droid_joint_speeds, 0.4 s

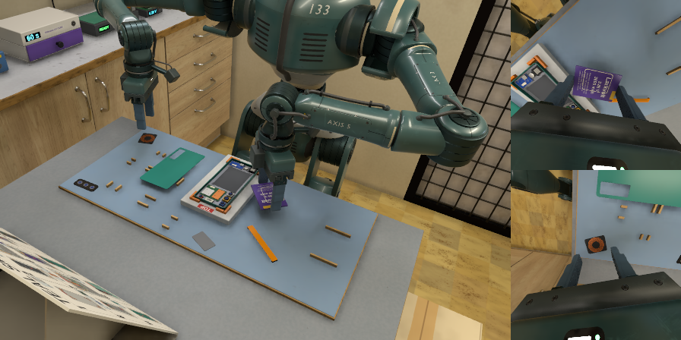R joints 73 76 -80 135 -97 88 -53, 314 -280 70, -1 1 -100, 93 36 0, 54. L joints 78 35 -86 115 81 -92 33, 385 103 57, 0 0 -100, 72 69 0, 77. Torso joints 437. Base. Camera 996 342 616, -72 -33 -61, -46 88 8

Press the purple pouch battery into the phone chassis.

[0.00, 0.00, 0.00, 0.00, 0.00, 0.00, 0.00, 0.51, 0.07, -0.64, -0.12, -0.20, 0.01, 0.03, -1.07, 0.37, 0.001, 0.000, 0.000, 0.000]
